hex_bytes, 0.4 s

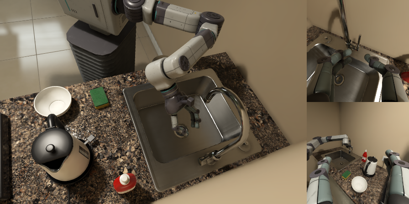R -480 351 561, 84 7 -54, -52 -18 -83, 126, tips 0 -75 146, 12 74 147, -12 74 147. L 206 622 247, 55 61 -57, -72 0 -70, 30, tips 0 24 145, 12 -23 146, -12 -23 147. Camera 815, 10 87 49, 99 -11 0

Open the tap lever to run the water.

7FE80880D80180080000080080080080080080080080080091482BA588588317C7C25800800800800800800800800800
